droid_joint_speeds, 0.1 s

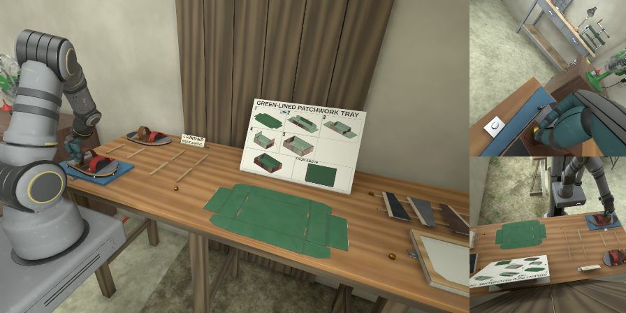R joints -1 23 34 116 39 29 -90, 356 296 57, 0 -1 -100, 2 100 -1, 0, tips 13 32 104, 13 47 105, 5 37 63. Torso joints 509. Base. Camera -169 -533 486, 84 31 -45, 36 -93 3

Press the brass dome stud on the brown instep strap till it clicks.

[0.00, 0.07, 0.01, 0.00, 0.00, -0.06, -0.04, 1.00, 0.000, 0.000, 0.000, 0.000, 0.000, 0.000, 0.000, 0.000, 0.000, 0.000, 0.000, 0.000, 0.00]
